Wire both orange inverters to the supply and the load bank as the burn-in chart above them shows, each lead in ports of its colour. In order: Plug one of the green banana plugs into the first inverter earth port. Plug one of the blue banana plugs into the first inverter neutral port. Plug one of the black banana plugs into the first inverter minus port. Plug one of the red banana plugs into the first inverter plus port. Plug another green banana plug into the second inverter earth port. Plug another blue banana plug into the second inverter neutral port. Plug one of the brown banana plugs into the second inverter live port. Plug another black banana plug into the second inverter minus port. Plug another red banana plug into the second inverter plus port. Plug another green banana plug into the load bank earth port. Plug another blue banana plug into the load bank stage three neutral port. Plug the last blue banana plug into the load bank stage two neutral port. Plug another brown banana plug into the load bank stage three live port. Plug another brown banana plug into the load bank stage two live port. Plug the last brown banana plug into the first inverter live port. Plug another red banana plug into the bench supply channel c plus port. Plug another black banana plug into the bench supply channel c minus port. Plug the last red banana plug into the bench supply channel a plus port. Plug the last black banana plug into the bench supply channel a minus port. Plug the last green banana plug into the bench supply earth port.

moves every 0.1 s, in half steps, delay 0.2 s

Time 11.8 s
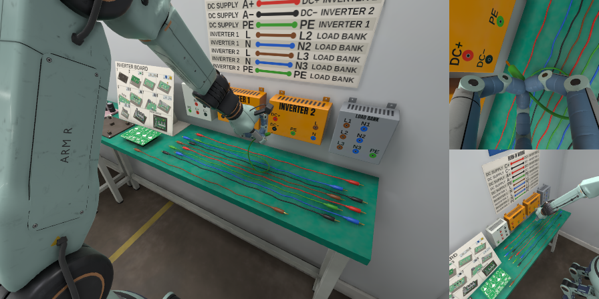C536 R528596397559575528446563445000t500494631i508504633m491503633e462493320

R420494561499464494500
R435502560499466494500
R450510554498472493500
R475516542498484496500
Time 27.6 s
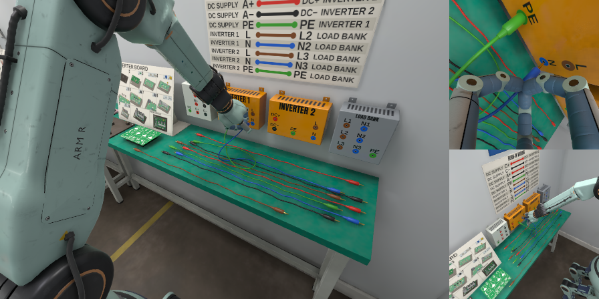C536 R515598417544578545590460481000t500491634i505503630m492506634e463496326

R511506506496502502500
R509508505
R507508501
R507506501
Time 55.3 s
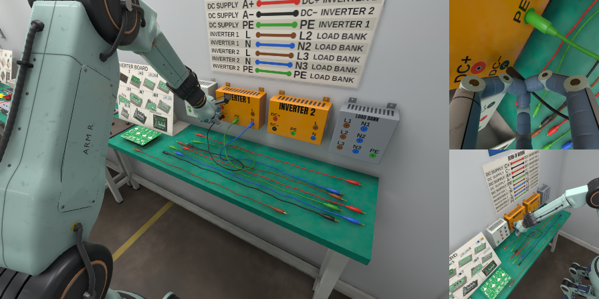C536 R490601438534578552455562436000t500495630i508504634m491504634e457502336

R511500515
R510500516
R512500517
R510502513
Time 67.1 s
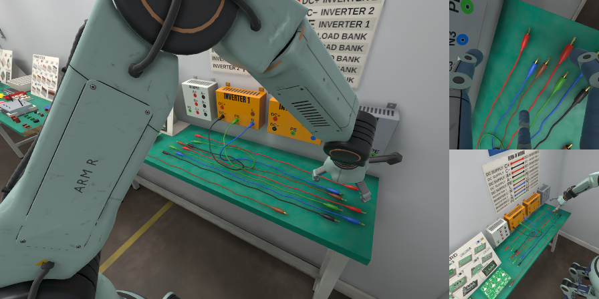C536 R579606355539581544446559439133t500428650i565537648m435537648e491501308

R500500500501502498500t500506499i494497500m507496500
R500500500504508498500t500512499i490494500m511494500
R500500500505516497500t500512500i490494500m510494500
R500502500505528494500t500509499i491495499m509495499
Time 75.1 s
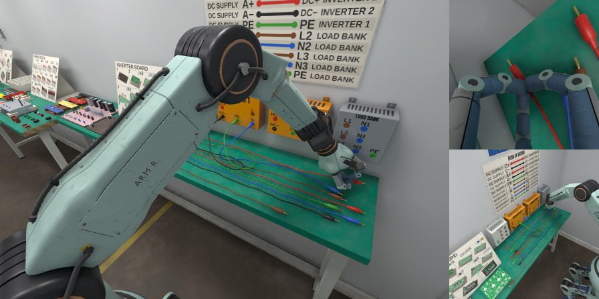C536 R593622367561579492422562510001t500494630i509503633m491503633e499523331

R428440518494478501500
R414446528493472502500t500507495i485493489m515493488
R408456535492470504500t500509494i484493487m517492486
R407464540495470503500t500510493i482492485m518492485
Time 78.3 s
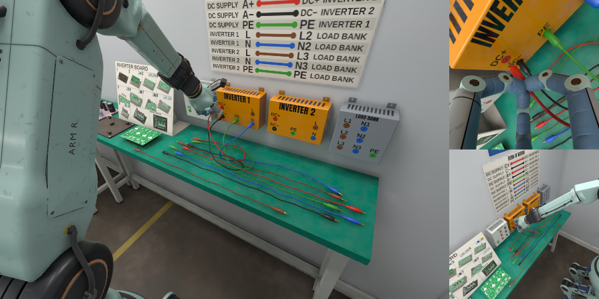C536 R489588434537574555476565428000t500495631i509504634m491504634e455495327

hold
hold
R501500498507504501500
R500500497516508503500
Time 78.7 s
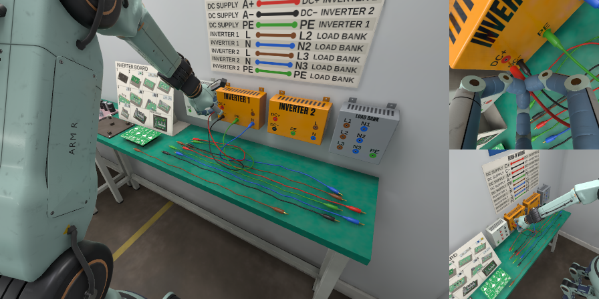C536 R489588434537574555476565428000t500495631i509504634m491504634e455495327

R498500496519510503500
R497502497519510503500
R497500500512506502500
hold
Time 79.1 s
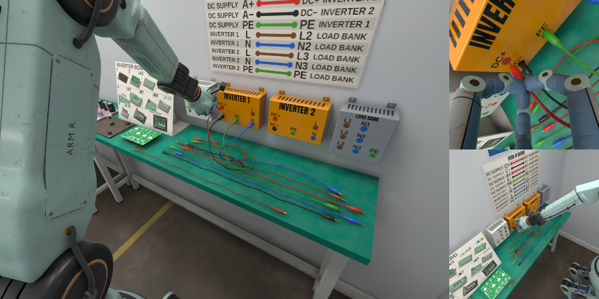C536 R489588434540568561471573438000t500495631i509504634m491504634e455495326

hold
hold
hold
R501504506500502500500
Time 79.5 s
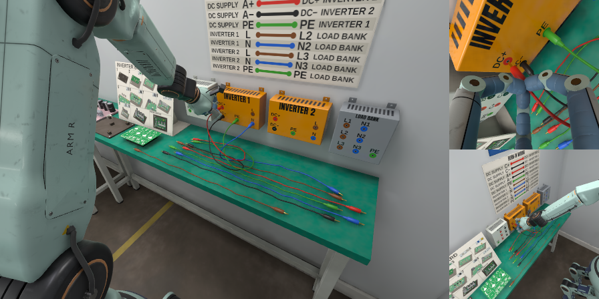C536 R489588434541567563470575441000t500495631i509504634m491504634e454494326

R501508511503504500500
R501508511
R501508508
R501506508
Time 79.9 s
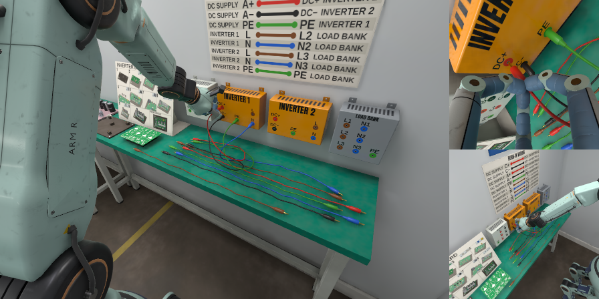C536 R489589435542566563469575442000t500495631i509504634m491504634e454495328

R501506508
R502504507
R505500507
Rt500508494i484492487m516492487
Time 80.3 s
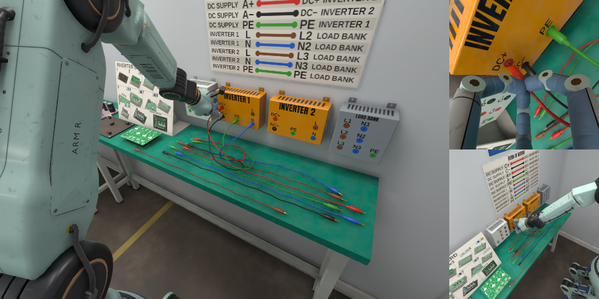C536 R489590437542566563469575442000t500495631i509504634m491504634e455497330

Rt500509493i482491485m518491485
Rt500510492i481490484m519490483
Rt500511491i480490482m520490482
R503500505
R506500508
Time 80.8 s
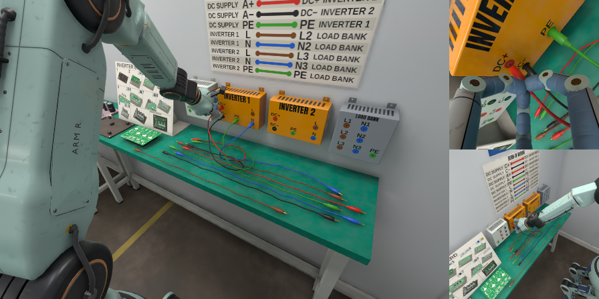C536 R490590437542566563469575442000t500495631i509504634m491504634e455497330

R508500512
R508502512
R510500513
R511500515
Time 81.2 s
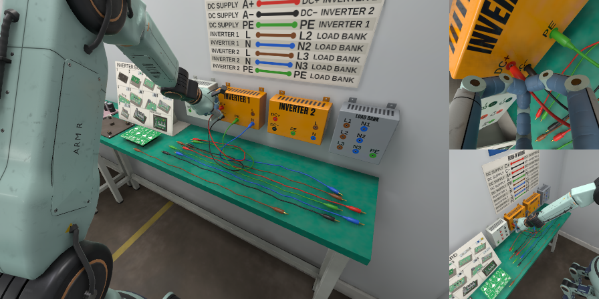C536 R490590438542566563469575442000t500495631i509505634m491504634e455497331

R512500517
R512502517
R511500515
R511502515
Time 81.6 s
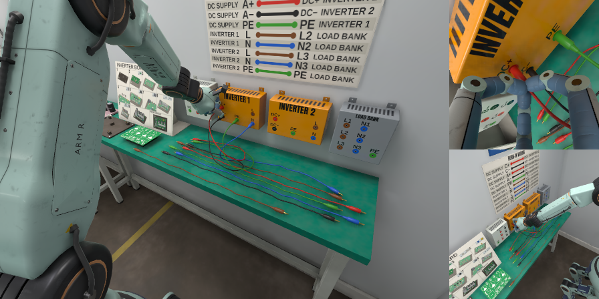C536 R491590440542566563469575442000t500496631i509505633m491505634e455498332

hold
hold
R505502507t500507494i482489485m518489485
R501502498t500499498i491494492m509494492
R501502498t500491501i501500497m499500497
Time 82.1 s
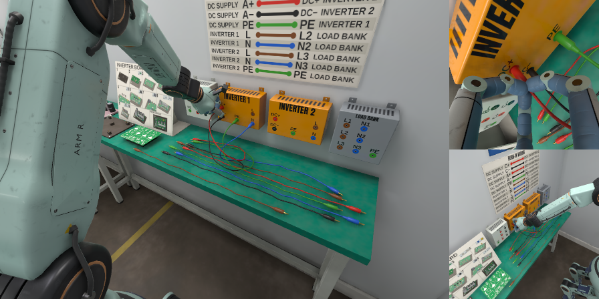C536 R491590440542566563469575442000t500497630i509506633m491506634e456498332

R500502500t500488502i505503499m495503499
R497496495i506504500m494505500
R493490486
R485478480500498500500i502501501m498501501
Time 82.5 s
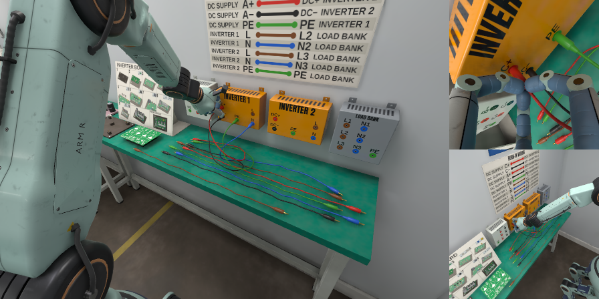C536 R491590440542566563469575442006t500489631i510505631m490505631e455498332

R475472474500490500500
R460478470497470497500
R450494469493454496500
R454508477491456498500
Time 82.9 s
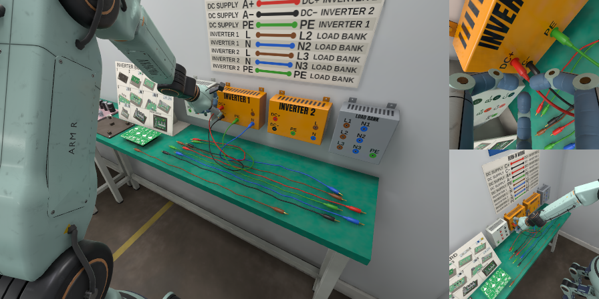C536 R488586436540565564471575441017t500484632i514508633m486508633e454494326

R462516489493462499500
R465522495493466499500
R468524494493468499500
R465524495494468501500
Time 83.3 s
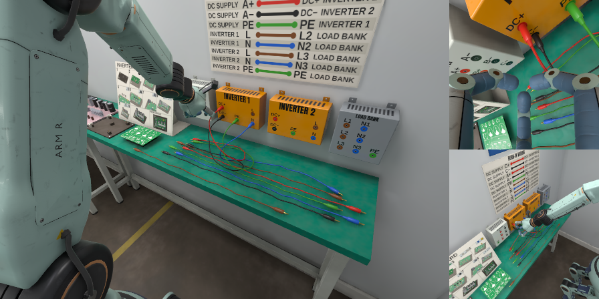C536 R478587431521568570493573432017t500484632i514508633m486508633e454491320

R466522497496468502500
R464524499497466500500
R463528501497464500500
R455534501496456502500
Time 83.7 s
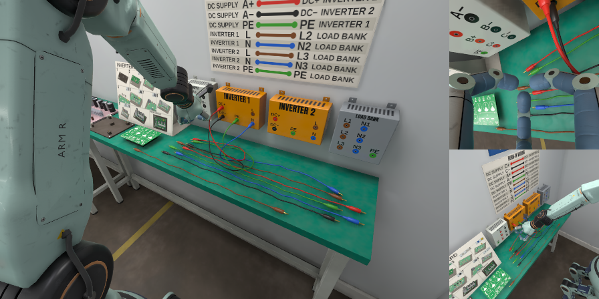C536 R471591431506572570508569428017t500484632i514508633m486508633e455492322

R445540501496446502500
R442546504493442502500
R444548505493440502500
R450552507490442502500
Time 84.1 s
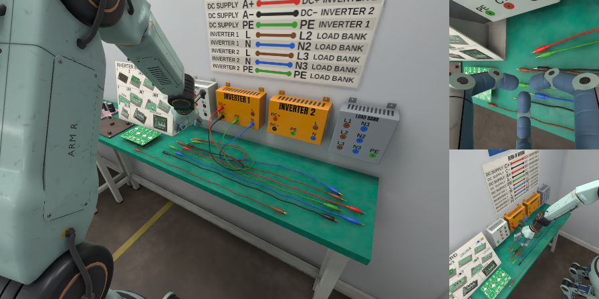C536 R459599431482574565533567434017t500484632i514508633m486508633e457496327

R455558507490444502500
R465564507490456502500
R477566509492472504500
R486552507493486502500
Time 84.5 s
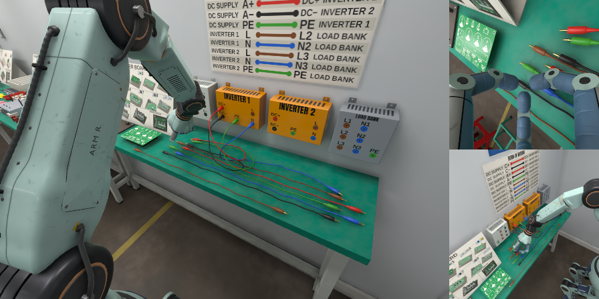C536 R447611432456577546559563450017t500484632i514508633m486508633e460506340

R493536502
R497518500499500502500
hold
hold
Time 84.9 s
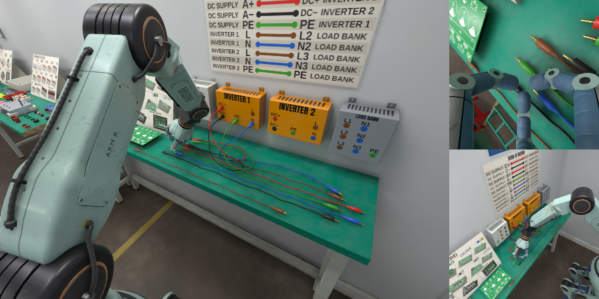C536 R443622433450579536565562455017t500484632i514508633m486508633e461515348

hold
R499512510500498500500
R499524517500496500500
R496526515
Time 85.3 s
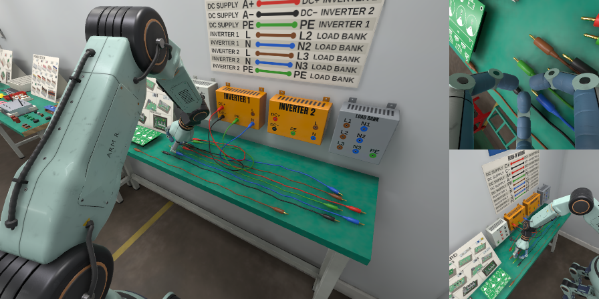C536 R443623434449579535564562455017t500484632i514508633m486508633e462515349

R494522508
R495518503501500498500
R499516502
R500512500
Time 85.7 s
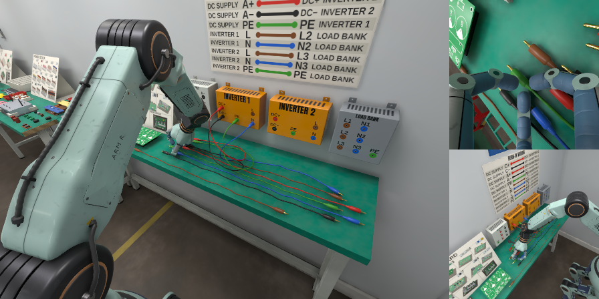C536 R442628436449579534565562456016t500484632i514508633m486508633e462520352

Rt500505500i496499500m505499500
Ri496500501
Rt500505500i496500501m505500501
Rt500505500i496500501m505500501
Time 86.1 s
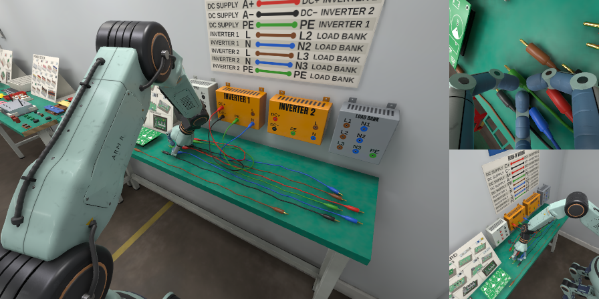C536 R442630436450579535566561456011t500486632i512504631m488504632e462521353

Rt500502499i497501499m503501499
Rt500503498i494499497m506500497
Rt500503498m506499496
Rt500504498i493498496m507499496
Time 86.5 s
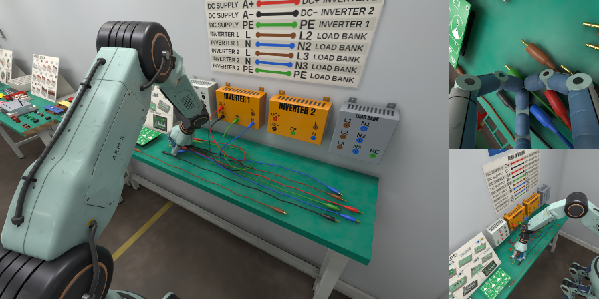C536 R442629436449579535566562456006t500489633i510504633m490503633e462521353

Rm508499496
Ri492498495m508498495
Rt500503499i491498495m509498495
Rm510498494
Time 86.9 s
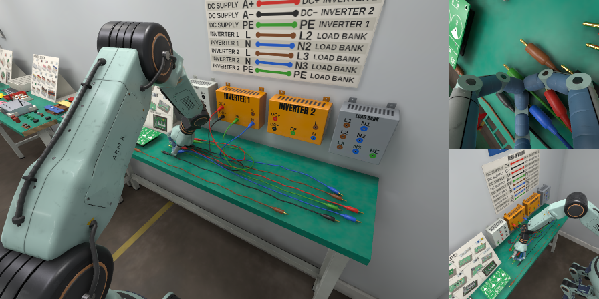C536 R442630436449579535566562456003t500492630i510503632m490502632e462521353

Rt500503498i490498494m511498494
Rt500504498i489497493m512498493
Ri488497493m512497493
Rt500505497i487496492m513497492
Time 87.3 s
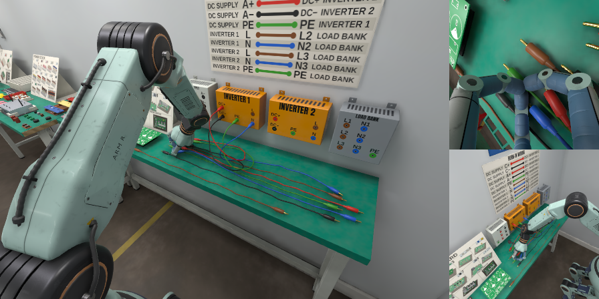C536 R442630436449579535566562456003t500493630i510502632m490502632e462521353

Rm514496491
R500496500t500506496i486495490m515496490
R498488499i485495490
R500480500t500507496i484495489m516495489
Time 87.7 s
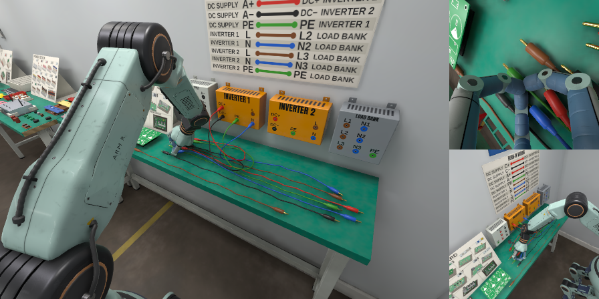C536 R442630436449579535566562456002t500494630i510502632m490502633e462521353

R500478500t500507495i484494488m517495488
R499476502i483494487m517494487
R499474502t500508494m518494486
R500482500i482493486
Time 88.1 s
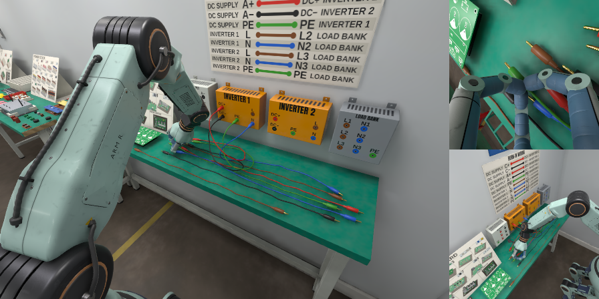C536 R442626436449579535566562456002t500494630i510502633m490502633e462519352

Rt500508493i481493485m519493484
Rt500509493i481492484m520493484
hold
hold
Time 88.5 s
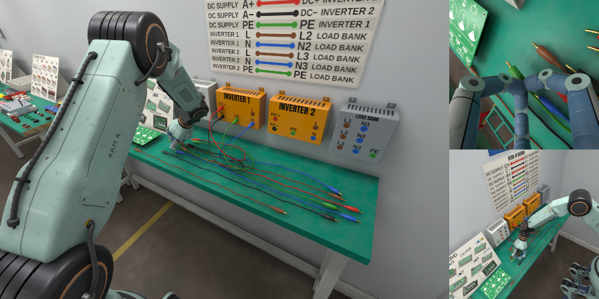C536 R442623436449579535566562456001t500495630i510503633m490501633e461517350

hold
hold
hold
hold
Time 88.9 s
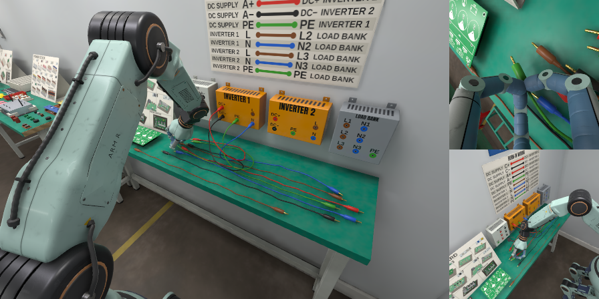C536 R442623436449579535565562456001t500495630i509503633m490500633e461517350

hold
hold
hold
R501476498503500500500
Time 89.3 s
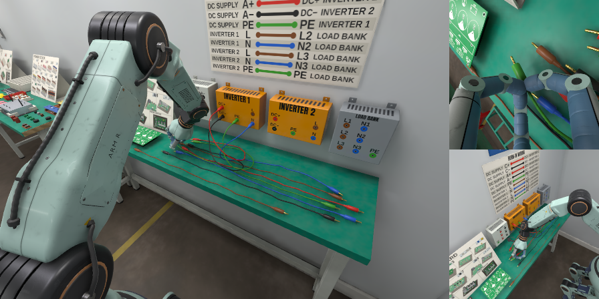C536 R442623436449579535565562456001t500495630i509503633m490500633e461517350

R504450495504500498500
R513422487508506496500
R528408479509512495500m520495485
R550412471508520494500
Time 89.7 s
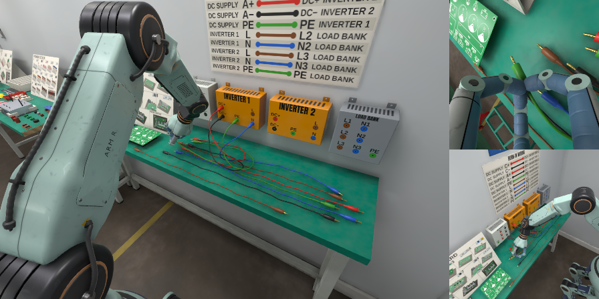C536 R442616436450578537566562457001t500495630i509503633m490500633e461514348

R569428464506526492500
R581444458504530493500
R590456455501532493500
R593468457501532493500
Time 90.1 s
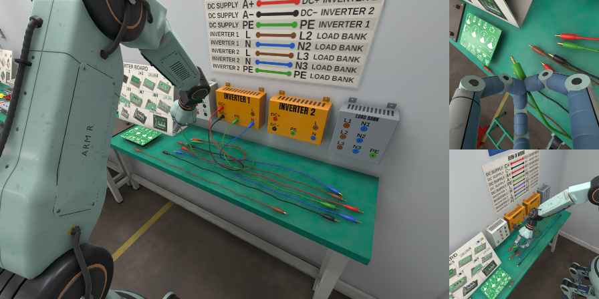C536 R455598429461578549561562451001t500495630i509503633m490500633e460500333

R595474457501532493500
R598480454499534492500
R597484456499534492500
R598486457499534494500
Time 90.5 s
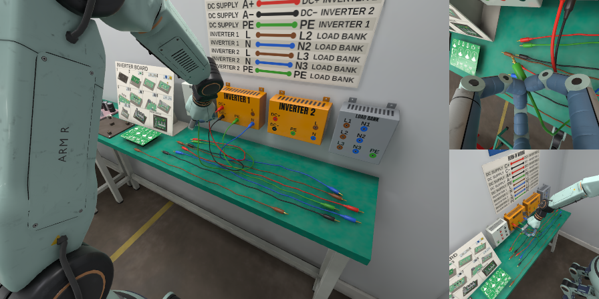C536 R476591419478579558550560438001t500495630i509503633m490500633e461492320

R597488458499532494500m520496485
R600492458499532492500
R599494460501534493500i482490484
R599496460501534493500
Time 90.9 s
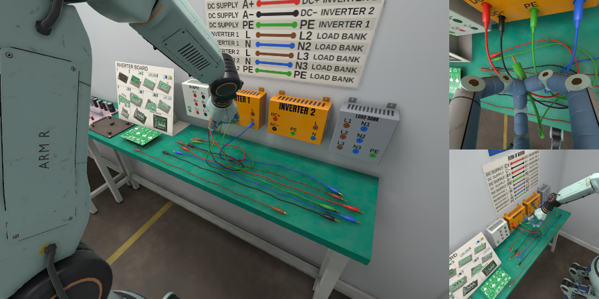C536 R498587409497579561535558427001t500495630i509504633m490500633e461489312

R601496459501534493500
R600500461501532493500
R600504464501532493500
R602510468501534493500
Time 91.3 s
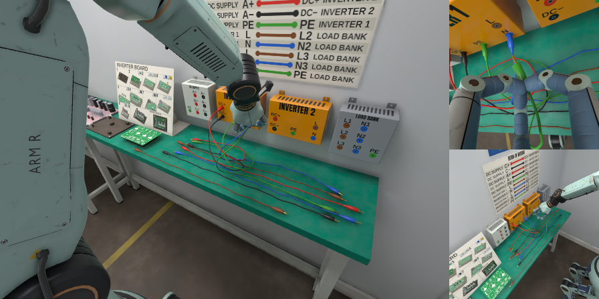C536 R520586400516578561519558421001t500495630i509504633m490500633e463488309

R600520474501532493500
R581534487498524496500
R562544500497516497500
R538542508497508500500
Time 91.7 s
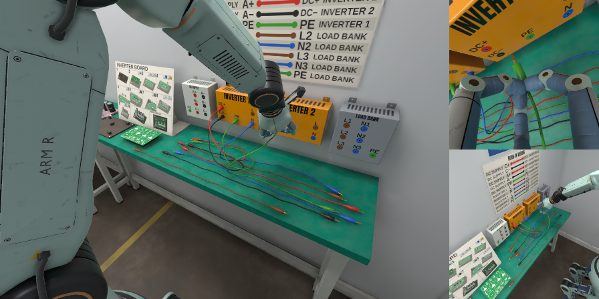C536 R542589393532577556502558419001t500495630i509504633m490500633e468491311

R518532510497504500500
R505516507
R499506502500500500500
hold
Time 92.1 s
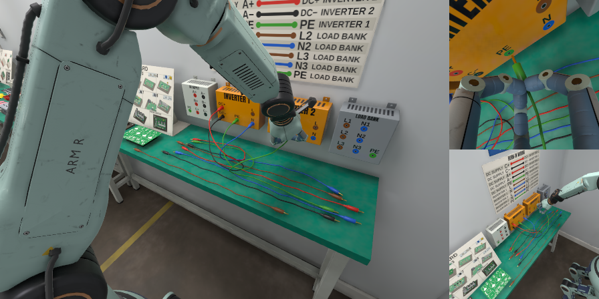C536 R550597394535578552497556417001t500495630i509504633m490500633e475496316

R500500500
Rm520497485
R501504506498498499500
R502506510497496497500
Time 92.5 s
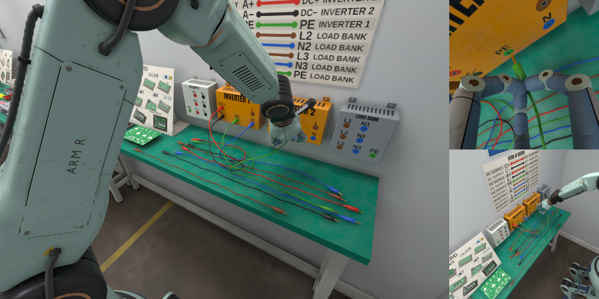C536 R550597394535578552497556418001t500495630i509504633m490500633e476496317

R504506511498494496500
R505504509500494497500
R502506507
R502506504
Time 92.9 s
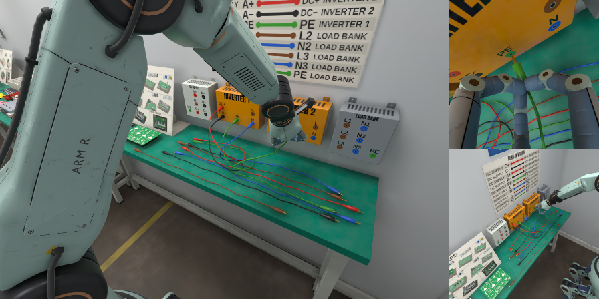C536 R550598396535578552501555417001t500495630i509504633m490500633e477497318

R499506504
R499506504
R499506504
R502506504
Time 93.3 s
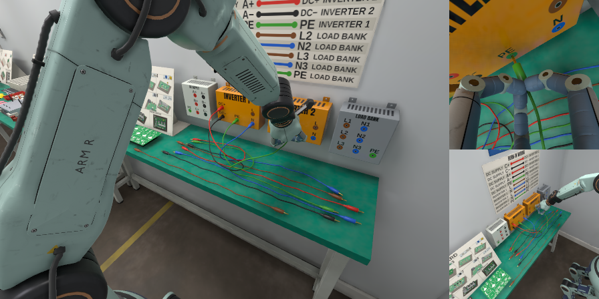C536 R550600397534578552502555417001t500495630i509504633m490500633e478498319

R503504505
R506500508
Ri482489484
hold
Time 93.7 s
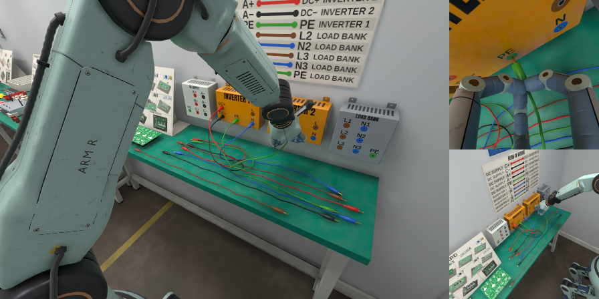C536 R551601398534578552502555417000t500495630i509504632m490500633e478499320

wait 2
R503500505
R505500509
R508500512
R508500512
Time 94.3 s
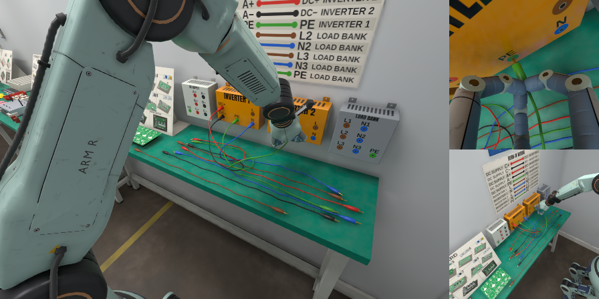C536 R551601398534578552502555417000t500495630i509504632m490500633e478499320

R511500515
R507504514t500510492i483491486m518493486
R508504512
R507506511
